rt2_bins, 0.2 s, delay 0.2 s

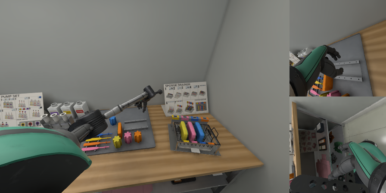R 73 -222 701, 55 83 -9, 57 -45 -69, 96, tips 15 -12 123, 21 106 124, 4 106 125, -13 107 122, -28 104 102. L 587 394 961, -6 5 -100, -44 -90 -1, 36, tips 15 -21 124, 24 -72 125, 6 -72 126, -10 -40 66, -22 -39 59. Base. Head 32 28. Camera 96 49 1420, 73 47 -50, 53 -85 -2

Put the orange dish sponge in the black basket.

0 128 128 128 128 128 128 0 128 128 128 128 128 128 128 128 128 128 128 128 128 128 128 97 143 125 127 124 181 158 128 128 128 128 128 128 128 128 128 128 128 128 128 128 128 128 128 128 128 128
